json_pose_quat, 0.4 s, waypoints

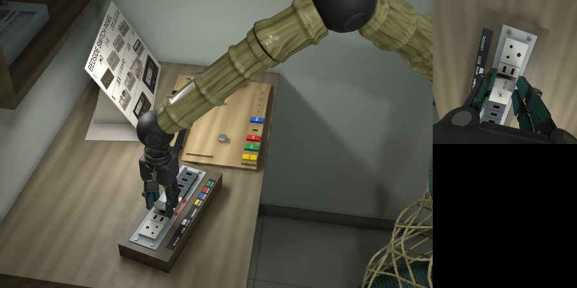R 837 -262 877, 0 1 -100, 71 -71 0, 41. Base. Camera 1052 649 1868, -28 -70 -65, -93 36 0
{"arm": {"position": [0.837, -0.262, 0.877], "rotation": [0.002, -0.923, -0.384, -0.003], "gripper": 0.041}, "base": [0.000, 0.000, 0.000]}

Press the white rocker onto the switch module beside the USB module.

{"arm": {"position": [0.837, -0.262, 0.873], "gripper": 0.001}}
